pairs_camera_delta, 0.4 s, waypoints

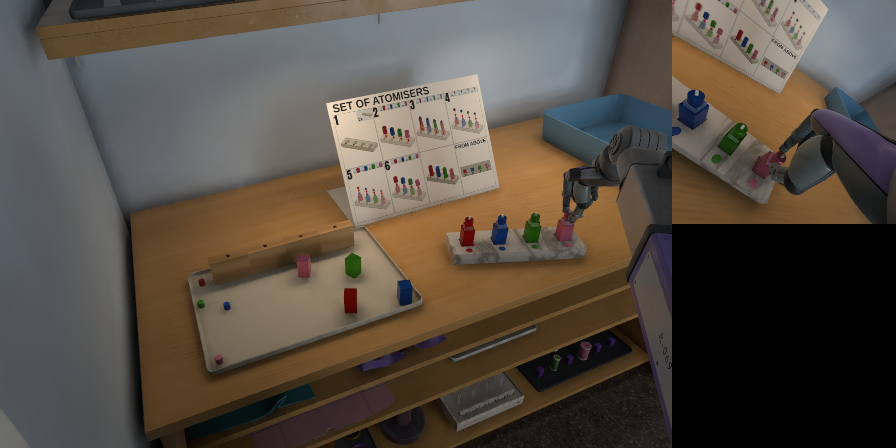R 492 -24 991, 4 82 57, -3 -57 82, 5, tips 16 32 122, 15 66 123, 5 38 90, -9 33 81, -18 33 72. Base. Camera 1466, -5 -82 -57

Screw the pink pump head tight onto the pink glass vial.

position x=-1 y=+1 z=+1 grip=-5 thumb thumb_x=-16 thumb_y=+6 thumb_z=-1 index index_x=+15 index_y=-5 index_z=-1 middle middle_x=+0 middle_y=+0 middle_z=+0 ring ring_x=+0 ring_y=+0 ring_z=+0 little little_x=+0 little_y=+0 little_z=+0
